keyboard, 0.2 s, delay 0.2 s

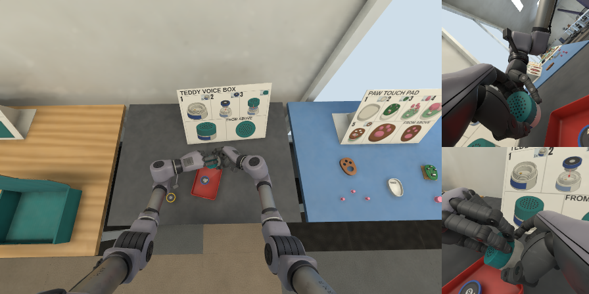R -21 850 261, -64 75 -16, -26 -2 97, 33, tips 15 13 124, 23 78 126, 5 45 63, -12 43 56, -28 40 51. L -49 829 247, 61 72 33, -74 67 -8, 52, tips 15 -12 124, 23 -79 125, 5 -79 125, -12 -41 58, -27 -38 53. Base. Camera 933, 0 93 36, 100 0 0

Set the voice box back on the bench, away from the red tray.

R> w1 k3 q3 l2 x15 L> i15 e17 j8 x15
